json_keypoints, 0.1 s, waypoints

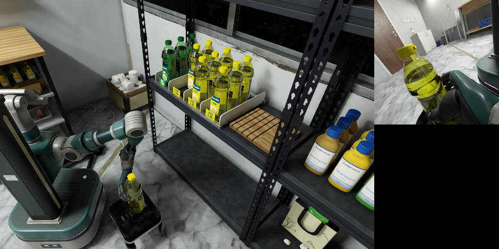R -47 -438 328, -62 -62 -48, -75 66 10, 64, tips 15 6 125, 20 84 125, 3 85 126, -13 83 122, -27 84 110. Base. Camera -737 -684 1360, 77 -2 -64, -2 -100 1
{"arm": {"points": [26.5, -363.3, 385.4, -16.2, -465.7, 323.5, -78.5, -410.7, 331.9], "thumb": [14.9, 6.0, 124.7], "index": [19.9, 84.5, 125.4], "middle": [2.8, 84.7, 125.6], "ring": [-13.3, 83.1, 121.6], "little": [-27.4, 83.7, 109.9]}, "base": [0.0, 0.0, 0.000]}

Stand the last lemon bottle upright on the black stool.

{"arm": {"points": [26.6, -362.6, 380.0, -21.6, -460.2, 318.9, -72.7, -415.1, 325.7], "thumb": [19.6, 45.4, 116.9], "index": [20.7, 65.0, 123.4], "middle": [3.4, 74.5, 124.0], "ring": [-12.0, 78.0, 121.2]}, "base": [0.0, 0.0, 0.001]}
